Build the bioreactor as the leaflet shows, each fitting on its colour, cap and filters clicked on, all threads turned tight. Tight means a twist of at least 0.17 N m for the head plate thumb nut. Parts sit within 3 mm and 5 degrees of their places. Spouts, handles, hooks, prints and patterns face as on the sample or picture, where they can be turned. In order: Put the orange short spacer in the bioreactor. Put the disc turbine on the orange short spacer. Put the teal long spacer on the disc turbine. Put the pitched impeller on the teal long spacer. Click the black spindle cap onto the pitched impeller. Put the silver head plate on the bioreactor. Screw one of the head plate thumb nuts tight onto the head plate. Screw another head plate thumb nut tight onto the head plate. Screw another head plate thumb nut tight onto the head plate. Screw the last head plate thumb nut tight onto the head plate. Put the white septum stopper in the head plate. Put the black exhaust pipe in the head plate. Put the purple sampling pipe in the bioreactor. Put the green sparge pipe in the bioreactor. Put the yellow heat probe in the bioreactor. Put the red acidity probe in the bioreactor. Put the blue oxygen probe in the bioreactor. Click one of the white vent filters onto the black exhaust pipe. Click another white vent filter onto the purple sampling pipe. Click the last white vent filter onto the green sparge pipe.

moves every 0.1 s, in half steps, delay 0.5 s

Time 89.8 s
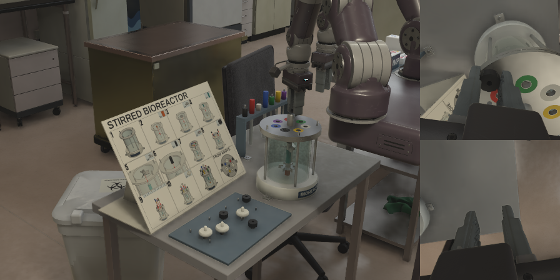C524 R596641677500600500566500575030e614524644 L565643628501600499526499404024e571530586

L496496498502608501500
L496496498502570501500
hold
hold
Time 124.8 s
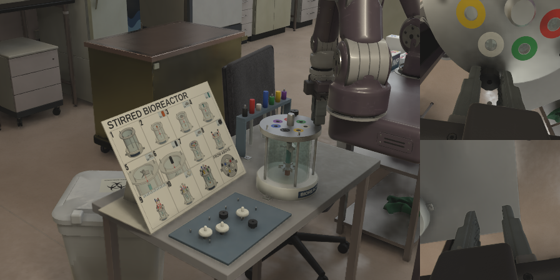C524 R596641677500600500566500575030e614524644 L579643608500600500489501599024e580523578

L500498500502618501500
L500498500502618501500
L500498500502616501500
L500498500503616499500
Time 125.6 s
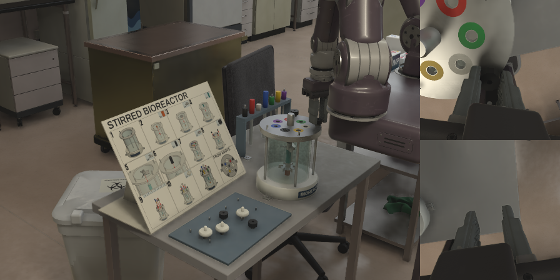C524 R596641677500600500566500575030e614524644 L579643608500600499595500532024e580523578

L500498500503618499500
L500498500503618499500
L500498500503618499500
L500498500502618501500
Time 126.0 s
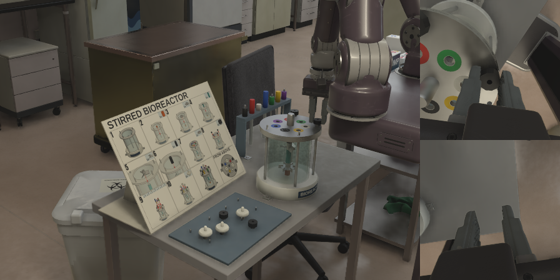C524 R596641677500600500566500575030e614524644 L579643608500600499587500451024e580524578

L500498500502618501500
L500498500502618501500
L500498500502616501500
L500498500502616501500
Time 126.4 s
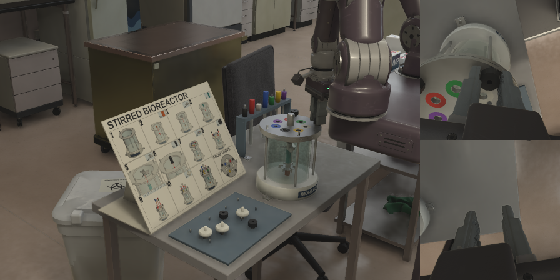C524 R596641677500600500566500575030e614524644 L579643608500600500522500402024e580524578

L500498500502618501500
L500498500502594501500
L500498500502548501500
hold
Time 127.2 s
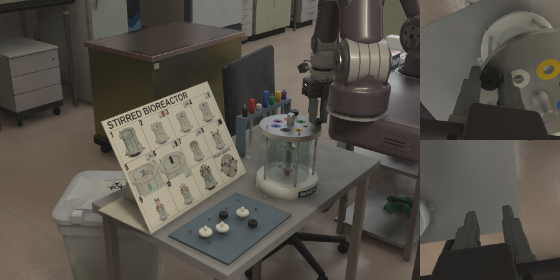C524 R596641677500600500566500575030e614524644 L579643608500600499403500476024e580524577

hold
L500498496501492498500
L500498496501454498500
L499498497500412500500
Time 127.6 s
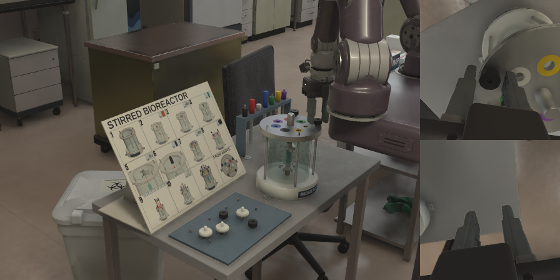C524 R596641677500600500566500575030e614524644 L579643609500600500402500478034e580524577

L501498498500392500500
L501498498500388500500
L502498496500386500500
L500500496500386500500
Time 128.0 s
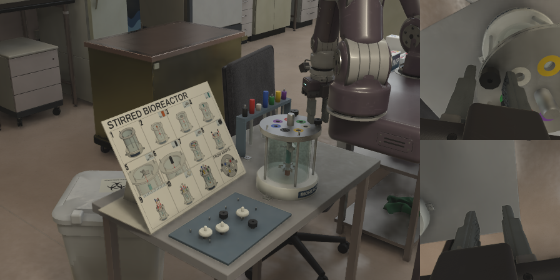C524 R596641677500600500566500575030e614524644 L579643609500600500404500473034e580523577

L499500497501386498500
L499498497501386498500
L501498498499388497500
L502498496498388499500
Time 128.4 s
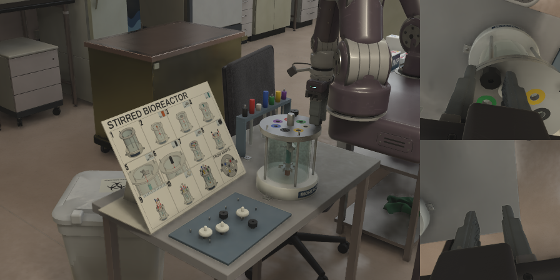C524 R596641677500600500566500575030e614524644 L579643609500600500449500414034e580523577

L501498498500386500500
L501498498500386500500
L500500496500388500500
L500500496500388500500
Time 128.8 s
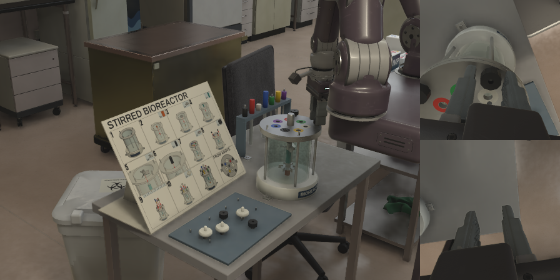C524 R596641677500600500566500575030e614524644 L579643609500600500529500404034e580523577

L500498496501386498500
L501498498501386498500
L501498498501386498500
L501498498500386500500
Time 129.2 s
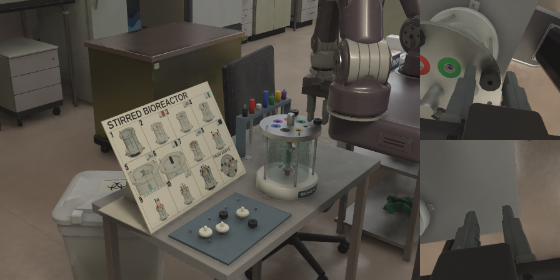C524 R596641677500600500566500575030e614524644 L579643609500600500589500455034e580524577

L499498497498388499500
L499498497501388498500
L502498496501386498500
L502498496500394500500
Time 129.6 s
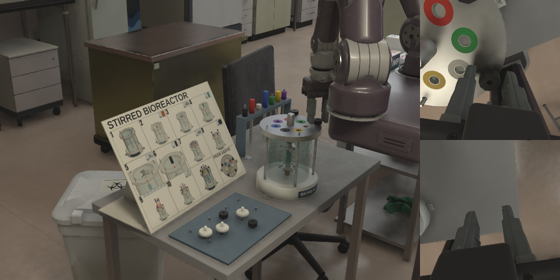C524 R596641677500600500566500575030e614524644 L579643609500600500594500534034e580524577

L501500498500432500500
hold
L500498496500496500500
L500498496500500500466
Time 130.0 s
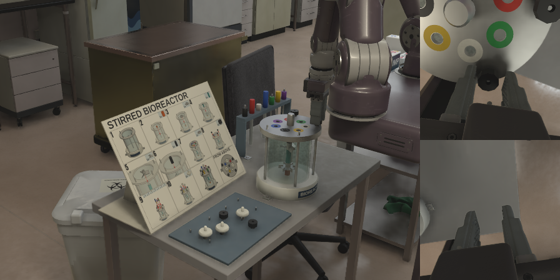C524 R596641677500600500566500575030e614524644 L579643609500600500539500592034e580524577

hold
hold
hold
L500498500502508501500
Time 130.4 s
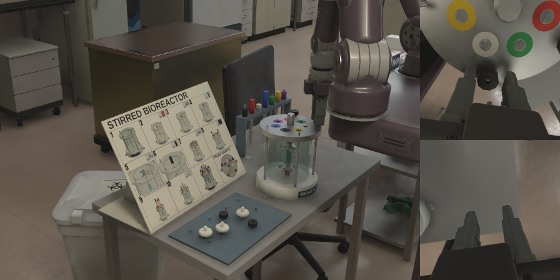C524 R596641677500600500566500575030e614524644 L579643609500600500500500600034e580524577

L500498500502546501500
L500498500502588501500
L500498500502612501500
L500498500502618501500
L500498500502618501500
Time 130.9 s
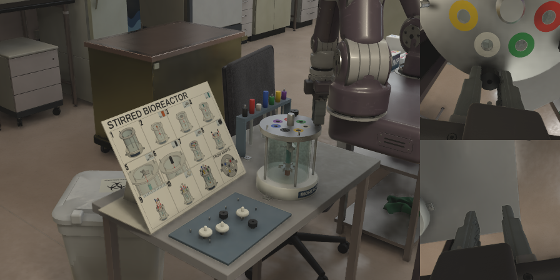C524 R596641677500600500566500575030e614524644 L579643608500600499500501600023e580524577

L500498500502616501500
L500498500502616501500
L500498500502618501500
L500498500503618499500
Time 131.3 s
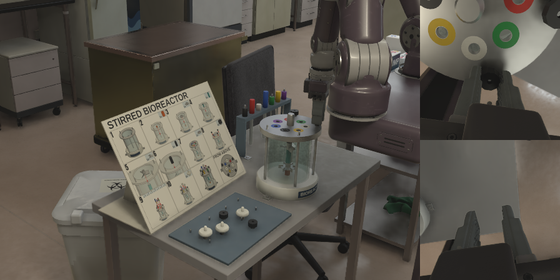C524 R596641677500600500566500575030e614524644 L579643608500600499549500587023e580524577

L500498500503618499500
L500498500503618499500
L500498500502618501500
L500498500502620501500
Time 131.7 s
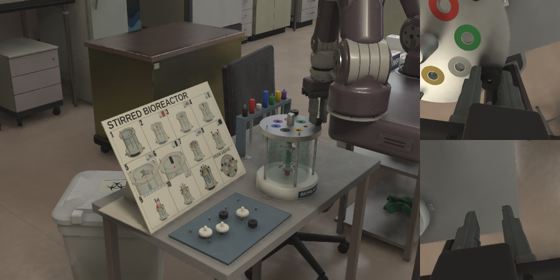C524 R596641677500600500566500575030e614524644 L579643608500600499597500522023e580524577

L498498499502622501500
L498498499502622501500
L498498499502624501500
L498498499502626501500
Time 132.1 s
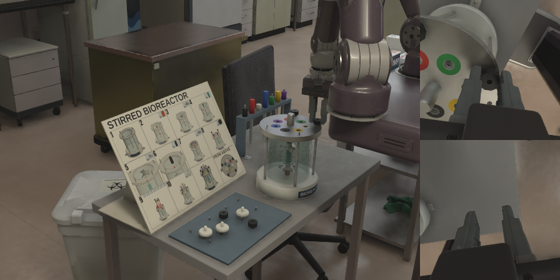C524 R596641677500600500566500575030e614524644 L579643608500600500582499443023e580524577

L498498499502624501500
L500498500504622502500
L500498500504614502500
L501498498502576501500
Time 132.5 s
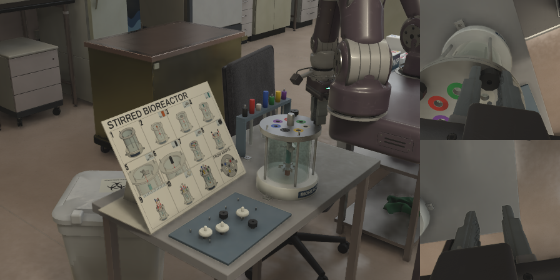C524 R596641677500600500566500575030e614524644 L579643608501600499516499401024e580524577

hold
hold
L501498498
L501498498500504500514
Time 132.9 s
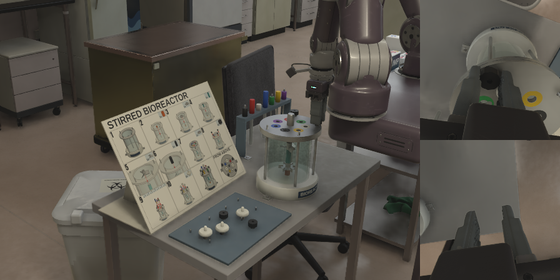C524 R596641677500600500566500575030e614524644 L579643608501600499436500423025e580524577

hold
hold
hold
hold
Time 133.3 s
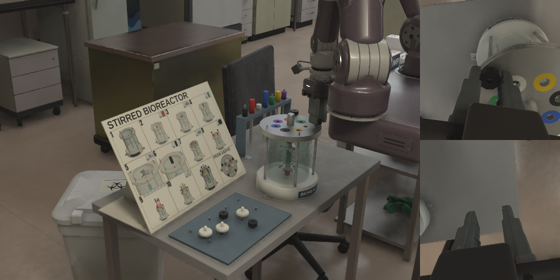C524 R596641677500600500566500575030e614524644 L579643608500600500415500447024e580524577

hold
hold
hold
L500498496
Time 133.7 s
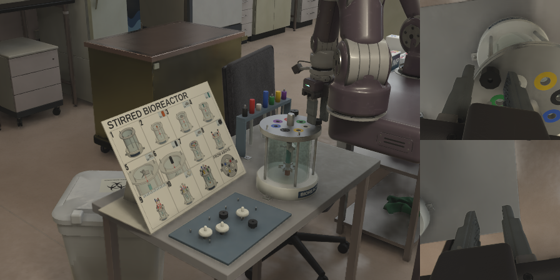C524 R596641677500600500566500575030e614524644 L579643609500600500414500448038e580524577

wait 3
L501486498
L498474495502498501500
L486468478502486501500
L469472457500470500500
L450482436498446499500
L437494421498424499500
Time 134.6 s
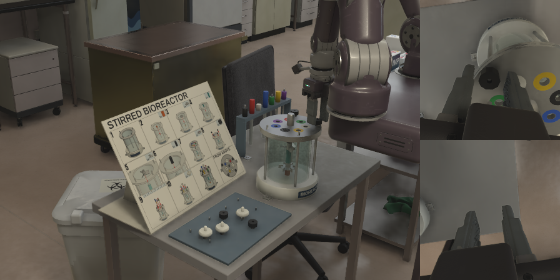C524 R596641677500600500566500575030e614524644 L579643608500600499414500448038e580524577

L433502415500410500500
L434506417500404500500
L439510422497402501500
L442512425497400501500
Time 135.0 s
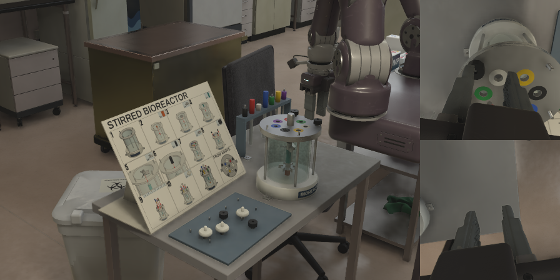C524 R596641677500600500566500575030e614524644 L575637603500600500423500436038e578519571

L445516429499400502500
L446518431499400502500
L447522432497400501500
L447528432498400499500
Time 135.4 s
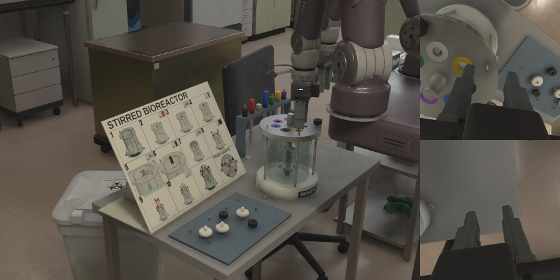C524 R596641677500600500566500575030e614524644 L561638587501600501477501403038e570515563

Re499500502 L447536432500400500500e450532466
L447542432499400502500
L450554431499402502500
L451568434499404502500e407560493
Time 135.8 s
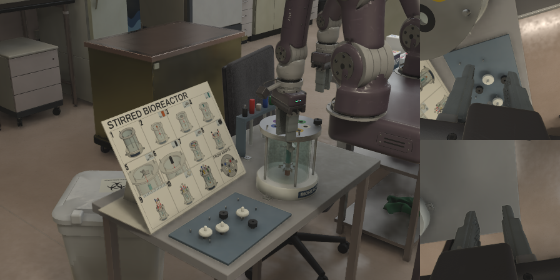C524 R596641677500600500566500575030e614524644 L550641573500600501546500411038e560516558

L458584442499410502500e392578501
L468594455500424500500e396590501
Re500502500 L476594467499450502500e430596495
L484586477499474502500
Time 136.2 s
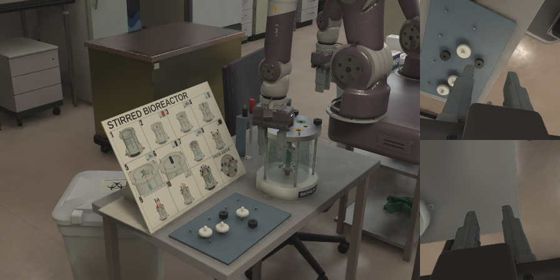C524 R596641677500600500566500575030e614524644 L539649560501600500593499464038e550522552

L495568487
L501550494
L501530498501500503500
L501514498
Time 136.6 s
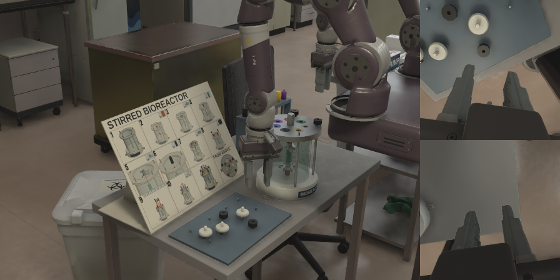C524 R596641677500600500566500575030e614524645 L531666549501600500598499521038e530537550

hold
L501500498
hold
hold
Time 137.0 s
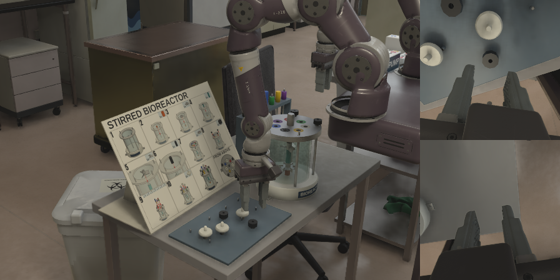C524 R596641677500600500566500575030e614524644 L529680547501600500596500528038e523552550

hold
hold
L502500501
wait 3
L503510499
L504522502
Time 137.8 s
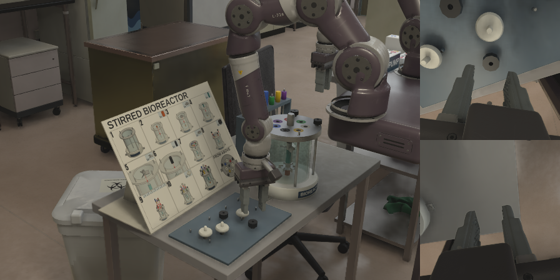C524 R596641677500600500566500575030e614524645 L529681547500600500596500528038e522554550

L504538502
L502544501
L501538498
L501524498
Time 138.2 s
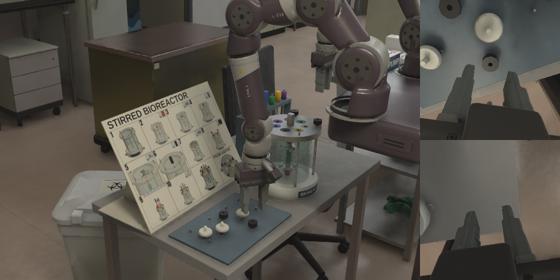C524 R596641677500600500566500575030e614524645 L529681547500600500596500528038e522554550

L501510498
hold
hold
L501498498500500500462
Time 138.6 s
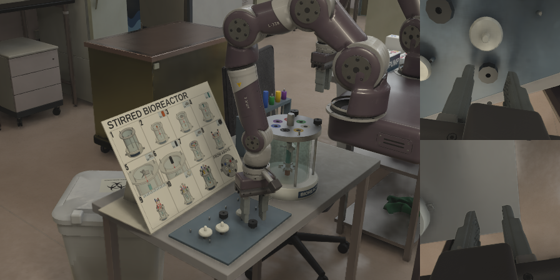C524 R596641677500600500566500575030e614524645 L530689548500600500596500528038e521562552

hold
hold
hold
hold
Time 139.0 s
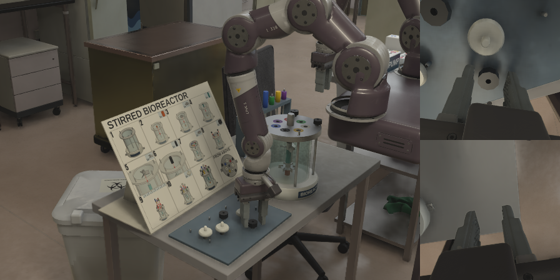C524 R596641677500600500566500575030e614524645 L530691548500600500596500528038e521565552

hold
L502484501
L502464501
L502434501
L504410502500496500500
L509394509500472500500
L513390515501444498500
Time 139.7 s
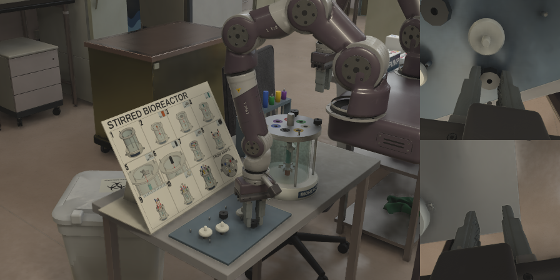C524 R596641677500600500566500575030e614524645 L530691548500600500596500528023e521565552

L518398519501418498500
L522410525501404498500
Re501500498 L524422529501398498500e550426510
Re502502496 L527432532501396498500e537434519
